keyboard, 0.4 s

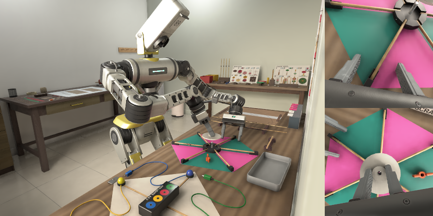R 213 333 860, 47 88 -4, -7 0 -100, 27. L 337 403 961, -31 80 -52, -86 0 51, 72. Base. Camera 419, -1 24 97, 100 3 0

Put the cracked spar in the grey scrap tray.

R> a66 r5 s57 x8 L> a1 r31 e1 x3
